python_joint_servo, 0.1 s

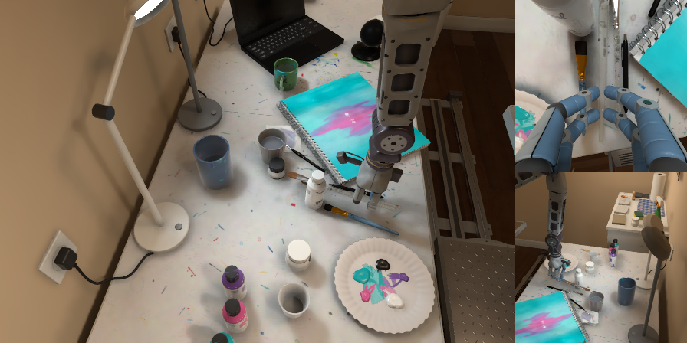R joints -2 55 134 1 -9 104, 568 10 52, 1 0 -100, -23 -97 0, 4, tips 18 -8 147, 18 12 147, -18 10 146, -18 -9 146. Torso joints 528. Base. Camera 724 528 833, 12 -58 -81, -99 -16 -3
arm.servo_j([-0.029, 0.952, 2.336, 0.016, -0.155, 1.821])
arm.gripper.move(0.004)
arm.move_thumb(0.018, -0.008, 0.147)
arm.move_index(0.018, 0.012, 0.147)
arm.move_middle(-0.018, 0.010, 0.146)
arm.move_ring(-0.018, -0.009, 0.146)
torso.move(0.528)
base.move(0.000, 0.000, 0.000)

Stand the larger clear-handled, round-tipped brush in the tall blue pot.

arm.servo_j([-0.031, 0.801, 2.364, 0.032, -0.036, 1.864])
arm.gripper.move(0.000)
arm.move_thumb(0.018, 0.005, 0.141)
arm.move_index(0.018, -0.006, 0.139)
arm.move_middle(-0.018, -0.006, 0.138)
arm.move_ring(-0.018, 0.006, 0.138)
